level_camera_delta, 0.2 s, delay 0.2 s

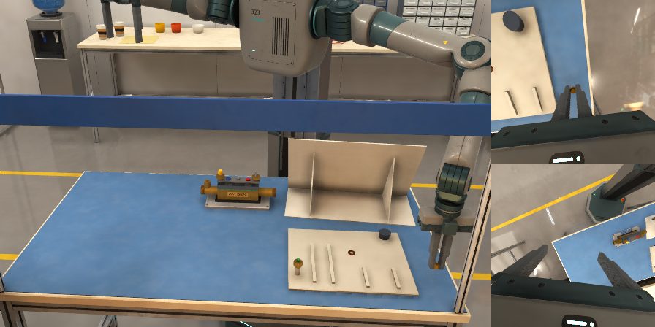R -421 370 1706, 0 100 0, 83 0 -55, 128. L 515 842 1060, 0 100 -1, 100 0 -7, 14. Base. Camera 889, 0 45 89, 100 0 0

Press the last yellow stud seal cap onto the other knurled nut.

R500500501500500500500 L425449554500500500493 B500500500
